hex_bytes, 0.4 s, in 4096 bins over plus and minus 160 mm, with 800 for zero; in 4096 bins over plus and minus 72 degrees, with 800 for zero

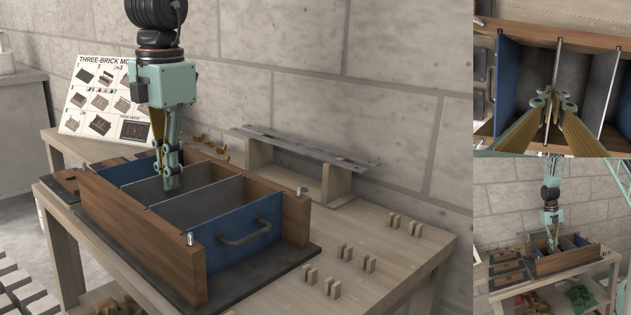R -145 344 795, 0 100 0, 65 0 -76, 3. Base. Camera 448, -1 35 94, 100 2 0

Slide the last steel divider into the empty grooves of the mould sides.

803800823800804800ECC800800800
